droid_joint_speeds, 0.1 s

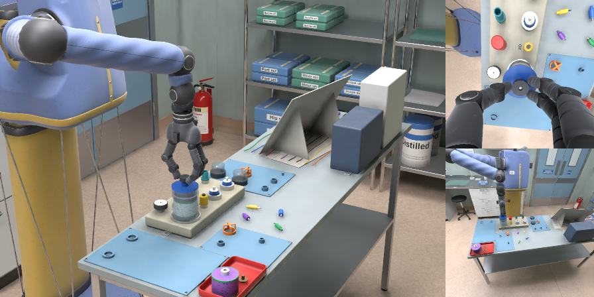R joints 108 42 -115 118 -73 5 161, 665 -215 147, 0 0 -100, 100 6 0, 29, tips 0 -27 176, 15 25 178, -15 25 178. Torso joints 794. Base. Camera 1766 -1875 1052, -46 80 -38, 87 50 0

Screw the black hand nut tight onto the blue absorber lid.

[0.11, -0.04, -0.15, 0.00, 0.11, 0.04, -1.72, 0.76, 0.000, 0.000, 0.000, 0.000, 0.000, 0.000, 0.000, 0.011, 0.000, -0.011, 0.000, 0.000, 0.00]
